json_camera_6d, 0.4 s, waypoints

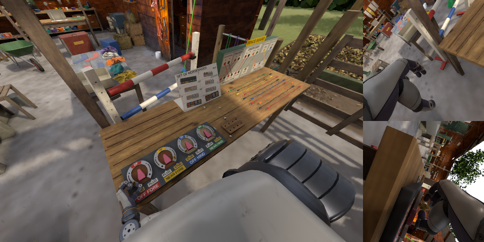R -240 312 619, 18 -45 87, -98 -12 14, 13, tips 17 27 107, 17 67 108, 7 43 73, -10 40 64, -22 40 57. L -599 177 347, 0 66 75, 23 73 -64, 67, tips 15 -6 124, 24 -87 126, 6 -88 125, -10 -41 66, -22 -39 60. Base. Camera 1573, 0 -67 -75
{"right": {"position": [-0.240, 0.312, 0.619], "rotation": [-0.045, 0.884, 0.466, -0.982, -0.125, 0.141], "gripper": 0.013, "thumb": [0.017, 0.027, 0.107], "index": [0.017, 0.067, 0.108], "middle": [0.007, 0.043, 0.073], "ring": [-0.010, 0.040, 0.064], "little": [-0.022, 0.040, 0.057]}, "left": {"position": [-0.599, 0.177, 0.347], "rotation": [0.972, -0.174, 0.157, 0.235, 0.728, -0.645], "gripper": 0.067, "thumb": [0.015, -0.006, 0.124], "index": [0.024, -0.087, 0.126], "middle": [0.006, -0.088, 0.125], "ring": [-0.010, -0.041, 0.066], "little": [-0.022, -0.039, 0.060]}, "base": [0.000, 0.000, 0.000]}

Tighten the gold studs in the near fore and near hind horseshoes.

{"right": {"position": [-0.237, 0.301, 0.587], "rotation": [-0.014, 0.945, 0.326, -0.996, -0.043, 0.084], "gripper": 0.014, "thumb": [0.017, 0.026, 0.108], "index": [0.017, 0.068, 0.108], "middle": [0.007, 0.043, 0.074], "ring": [-0.010, 0.041, 0.065], "little": [-0.022, 0.040, 0.059]}, "left": {"position": [-0.599, 0.177, 0.347], "rotation": [0.968, -0.186, 0.166, 0.249, 0.721, -0.647], "gripper": 0.067, "thumb": [0.015, -0.005, 0.124], "index": [0.024, -0.087, 0.125], "middle": [0.006, -0.088, 0.125], "ring": [-0.010, -0.041, 0.066], "little": [-0.021, -0.039, 0.059]}, "base": [0.000, 0.000, 0.000]}
